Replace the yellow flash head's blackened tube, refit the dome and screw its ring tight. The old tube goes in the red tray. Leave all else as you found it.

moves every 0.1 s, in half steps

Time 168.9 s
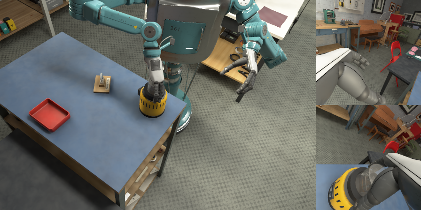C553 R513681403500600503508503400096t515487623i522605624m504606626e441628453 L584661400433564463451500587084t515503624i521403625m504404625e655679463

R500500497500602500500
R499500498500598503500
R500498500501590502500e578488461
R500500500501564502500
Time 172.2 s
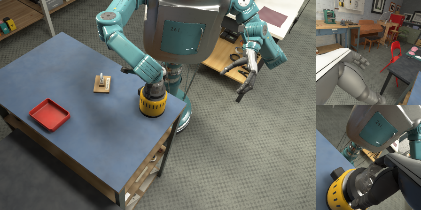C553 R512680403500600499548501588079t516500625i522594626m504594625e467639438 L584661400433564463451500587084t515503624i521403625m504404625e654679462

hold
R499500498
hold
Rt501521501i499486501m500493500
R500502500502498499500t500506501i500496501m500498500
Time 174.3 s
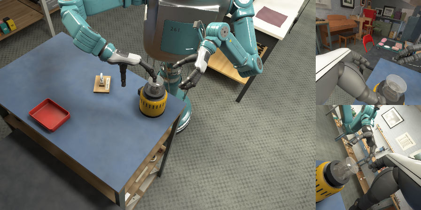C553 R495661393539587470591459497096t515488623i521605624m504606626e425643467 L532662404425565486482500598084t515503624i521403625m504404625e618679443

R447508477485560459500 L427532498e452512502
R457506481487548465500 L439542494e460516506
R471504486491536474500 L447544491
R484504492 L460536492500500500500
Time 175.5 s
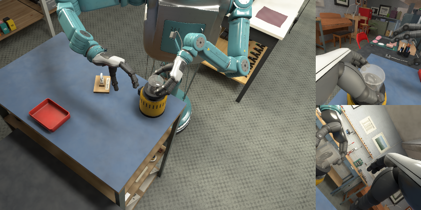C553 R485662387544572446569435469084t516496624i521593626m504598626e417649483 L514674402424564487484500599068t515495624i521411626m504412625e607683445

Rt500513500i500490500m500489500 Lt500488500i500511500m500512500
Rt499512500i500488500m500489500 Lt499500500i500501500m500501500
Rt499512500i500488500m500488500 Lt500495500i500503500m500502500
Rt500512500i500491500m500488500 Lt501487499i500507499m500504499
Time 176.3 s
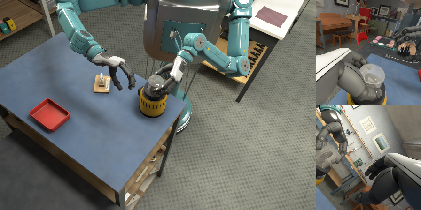C553 R485662387544572446569435469046t515516625i521576626m504577626e417649483 L513674402424564487484500599053t515487624i521419625m504418625e607683445

Rt500501500i500500499m500499500
Rt500501500i500501500
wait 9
L500496500
L500490500
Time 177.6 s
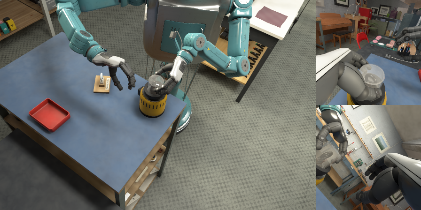C553 R485662387544572446569435469044t515517624i521577625m504576626e417649483 L513673402424564487484500599053t515487624i521420625m504418625e606683445

L500484500
L500482500
L500464500
L501438502
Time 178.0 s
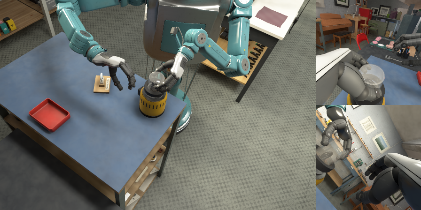C553 R485662387544572446569435469044t515517624i521577625m504576626e417649483 L514667402424564487484500599053t515487624i521420625m504418625e605681443

L500420500e483450476
L502416496t500478497e489438471
L517436473e516438471
L540466439500498500500e539458482
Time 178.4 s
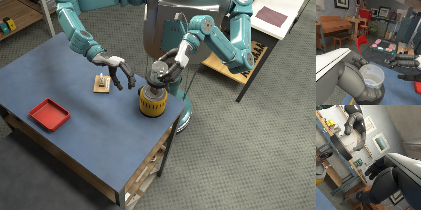C553 R485662387544572446569435469044t515517624i521577625m504576626e417649483 L516652398425564487484501599053t514487624i521420625m504418625e604669438

R508500501502490506500 L556494416e545486495
R519500506503478515500 L558514412500496500500e544502503
R529500509506464523500 L556536416e542514507
R540498511506452530500 L552550421500496500500e537522510
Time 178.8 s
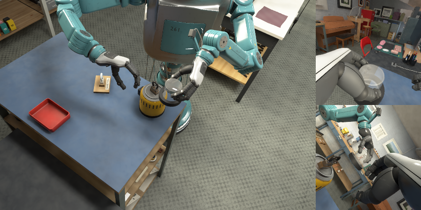C553 R490662389544579457582445483044t515517624i521577625m504576626e419648478 L528657380425565486482500598053t513487624i521420625m504418625e613668437

R546500514507446534500 L544552434500494500500t503478497e527524510
R548500515508444536500 L532542452e519518509
R547500518510444537500 L520526473e512510506
R549500517510446537500 L507512490498498501500e505504504
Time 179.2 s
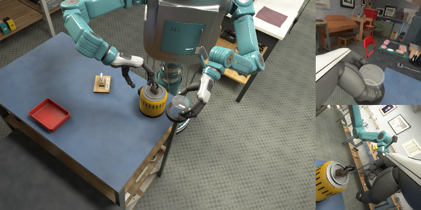C553 R500663394535591478593469517044t515518624i521577625m504576626e430643461 L534665371425564484479500598053t514487624i521420625m504418625e617671439

R550500516508446536500 L502502499
R549502517508444536500
R550502518508444536500
R552502517510444537500 L500498500
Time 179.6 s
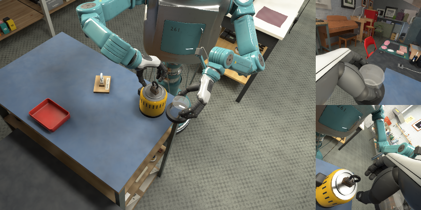C553 R509664398515599494584490553044t515518624i521577625m504576626e449636446 L534665371425564483479501598053t514487624i521420625m504418625e618672439

R546502516508452531500
R535502514506464525500
R519500509503478515500e548480485
hold
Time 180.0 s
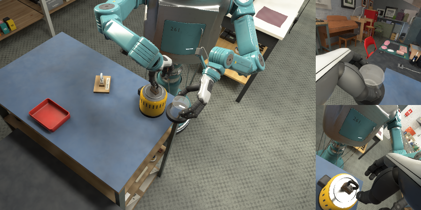C553 R515664400500600500570500571044t515518624i521577625m504576626e466631439 L534665371425564483479501598053t514487624i521420625m504418625e618672439

R501500502501498502500
R500502500
hold
Ri500499500m500499500
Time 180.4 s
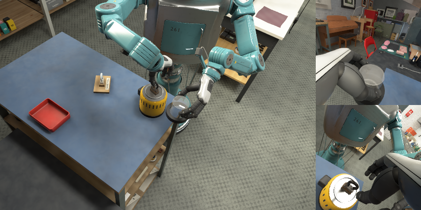C553 R515664400500600500570500572044t515518624i521577625m504576626e467631439 L534665371425564483479501598053t514487624i521420625m504418625e618672439

R497508502t500505500i500495500m500494500
R493522507500502500500
R490538510i500495500m500494500
R487546509499502498500t500504500i500495500m500494500
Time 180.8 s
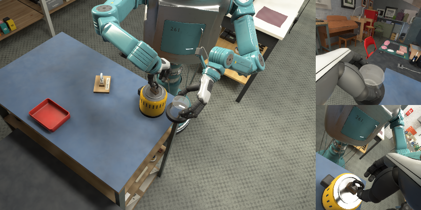C553 R513670402500600500571500571033t515522624i521571625m504570626e464633439 L534665371425564483479501598053t514487624i521420625m504418625e618672439

R490546507499502498500t500504500i500495500m500494500
R493542505t500504500i500495500m500494500 Lt503478497
R497536502t500504500i500495500m500494500
R500526500t500504500i500495500m500494500
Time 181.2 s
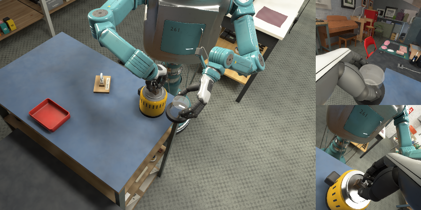C553 R512678402500600500571500570022t515527624i521565625m504562626e460639440 L534665371425564483479501598053t515487624i521420625m504418625e618672439

R500514500t500505500i500495500m500494500
R500506500t500505500i500495500m500494500
R500502500t500505500i500495500m500500499
Rt500505500i500494500
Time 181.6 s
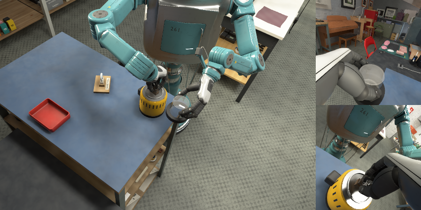C553 R512679403500600500571500570012t515532625i521559626m504559626e460640440 L534665371425564483479501598053t515487624i521420625m504418625e618672439

Rt500505500i500496500
Rt500506498i500495498m500495499
Rt501514494i499489495m501491497
Rt502523490i499483492m501489496
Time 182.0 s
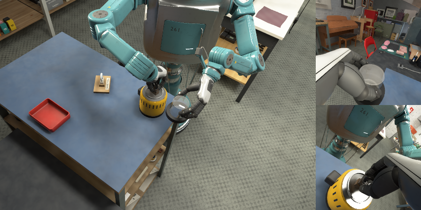C553 R513679403500600500571500570009t515534624i521558625m504558625e460640440 L534665371425564483479501598053t515487624i521420625m504418625e618672439

R500498500t503524490i499483493
R499494498m500490496
R497488500
R498486501
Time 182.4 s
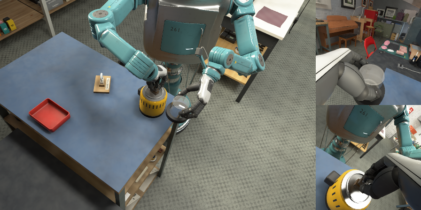C553 R513678403500600500571500570008t516535624i522558625m504558625e460639440 L534665371425564483479501598053t515487624i521420625m504418625e618672439

R498482501e502484499
R499476498
R489470498497502500500
R475468496494508499500
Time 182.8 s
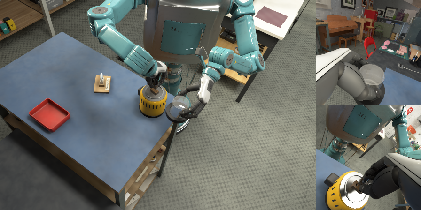C553 R511673402500600499572501569008t516534624i522557625m504558625e459636441 L534665371425564483479501598053t515487624i521420625m504418625e618671439

R447478491487514499500
R418500485480522497500
R400514483477528495500e410506552
R395518484477528495500e413508560
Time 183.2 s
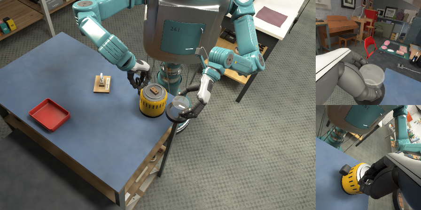C553 R493673398502599484583508555008t516534624i522557625m504557625e445636448 L534665371425564483479501598053t515487624i521420625m504418625e618672439

R397516483475528496500e422510563
R400518483475528496500
R398518482475528496500
R398520482476528497500
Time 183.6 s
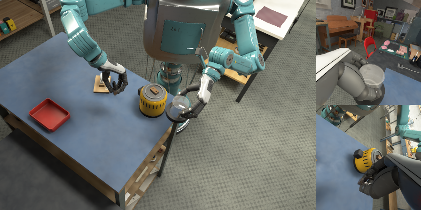C553 R471677393500594466593513535008t516534624i522557625m504557625e430639462 L534665371425564483479501598053t515487624i521420625m504418625e618671439

R398520482476528497500
R400520483475528496500
R398518482475528496500e465506557
R398518482475528496500
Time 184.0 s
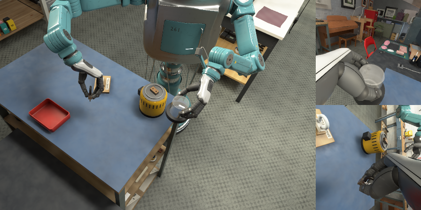C553 R449680389494587450598514513008t516534624i522557625m504557625e421642474 L534665371425564483479501598053t515487624i521420625m504418625e618672439

R400518480475528496500
R400520480475528496500
R400522480475528496500
R401524482473530497500
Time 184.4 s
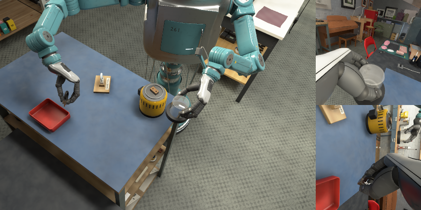C553 R428685384485577438599511490008t516534624i522557625m504557625e417645483 L534665371425564483479501598053t515487624i521420625m504418625e618672439

R410532483473530497500
R418542485473530497500
R436556486474528494500
R453570489475528496500
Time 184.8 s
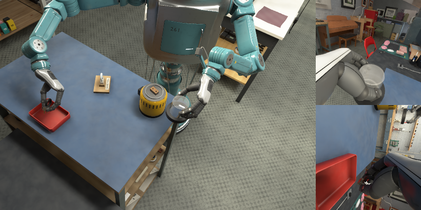C553 R411694380473565428594503467008t516534624i522557625m504557625e415650488 L534665371425564483479501598053t515487624i521420625m504418625e618672439

R472568495482522498500
R487552499490512500500
R498534501
R503524500
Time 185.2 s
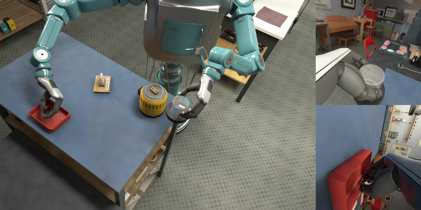C553 R408704380467560427591500460008t516534624i522557625m504557625e415654490 L534665371425564483479501598053t515487624i521420625m504418625e618672439

R502514499e503500493
hold
R500500500 Lt501478497
hold
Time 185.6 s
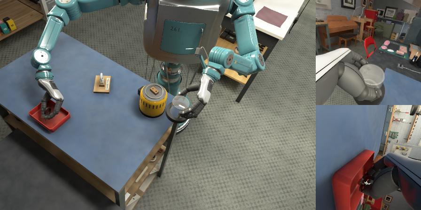C553 R408706380468560427591500460008t516534624i522557625m504557625e416654489 L534665371425564483479501598053t515487624i521420625m504418625e618671440

hold
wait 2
Rt501513496i499490497m501495498
Rt500501500i500499500m500499500
Rt500499500i500501500m500501500
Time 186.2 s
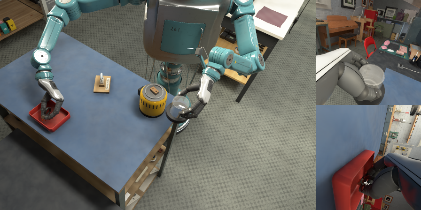C553 R408706379468560427592500460011t516533624i522558626m504558626e416654489 L534665371425564483479501598053t514487624i521420625m504418625e618671439

Rt500499500i500502500m500502500
Rt500499499i500502499m500502499
Rt500498500i500502500m500503500
Rt500492500i500508500m500509500
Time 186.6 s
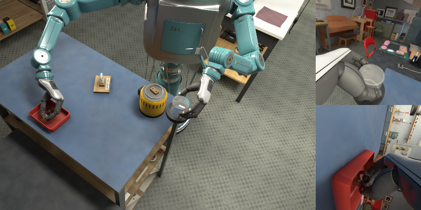C553 R408706379468560427592500460016t516531624i522561625m504561626e416654489 L534665371425564483479501598053t514487624i521420625m504418625e618671439

Rt500487500i500513500m500513500
Rt499488500i499514500m500514500
hold
Rm500504500
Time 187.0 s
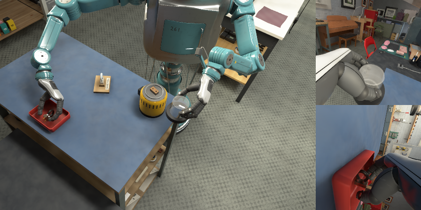C553 R408706379468560427592500460043t515518624i521575626m504576626e416654489 L534665371425564483479501598053t514487624i521420625m504418625e618671439

hold
hold
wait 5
R500488500502498499500
R500466500504498499500
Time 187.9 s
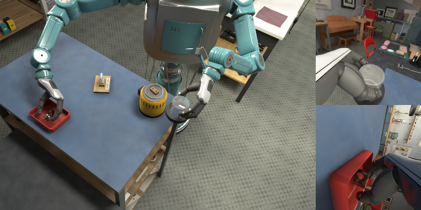C553 R408704379468561427592500460044t515517624i521576626m504576626e416654489 L534665371425564483479501598053t514487624i521420625m504418625e618671439

R501440502506498498500
R505422504509496499500
R519420516517492496500
R542436539530486494500
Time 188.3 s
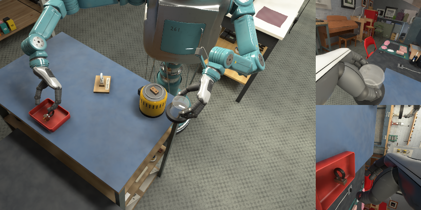C553 R411689382473568432594502465044t515517624i521576626m504576626e415648490 L534665371425564483479501598053t514487624i521420625m504418625e618671440

R560458560540480494500
R573476571544480493500
R578486575543480491500
R579490574543478491500
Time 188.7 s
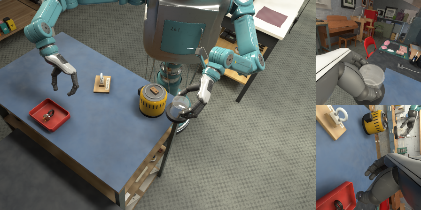C553 R427684398485587453598506480044t515517624i521576626m504576626e414644492 L534665371425564483479501598053t514487624i521420625m504418625e618671440

R579492574545478490500
R582494574546478489500
R584502573545478490500
R583514571543478491500e504496485
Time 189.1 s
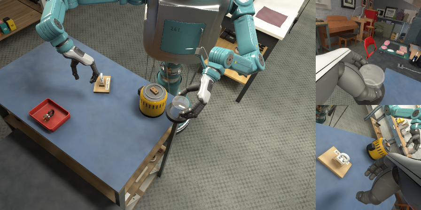C553 R444684415495598481600504497044t515517624i521576626m504576626e414643491 L534665371425564483479501598053t514487624i521420625m504418625e618671440

R574522565537482490500
R557522553529486492500
R537518535519490496500
R518508514
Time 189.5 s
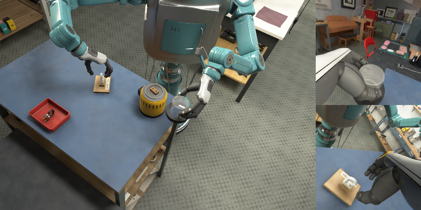C553 R454688425499600499600501506044t515517624i521576626m504576626e415643489 L534665371425564483479501598053t514487624i521420625m504418625e618671439

R507502503503498498500
hold
hold
R500514510500502500500t500506500i500494500m500494500
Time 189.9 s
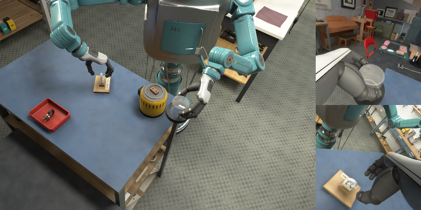C553 R455689425500600500600500506044t515518624i521576626m504576626e415644488 L534665371425564483479501598053t514487624i521420625m504418625e618671439

R501528519
R500540524500502500500i500494500m500494500
R500544524500502500500t500504500i500494500m500494500
R500546517t500503500i500494500m500494500
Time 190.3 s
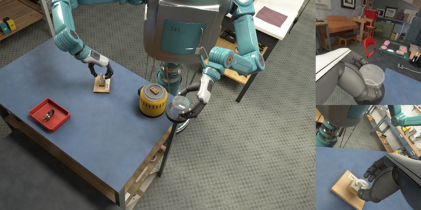C553 R455697430500600500600500505029t515524624i521568626m504568626e414645493 L534665371425564483479501598053t514487624i521420625m504418625e618671439

R500542507t500503500i500494500m500494500
R501532502t500504500i500494500m500494500
R500522500t500504500i500494500m500494500
R500512500t500504500i500494500m500494500
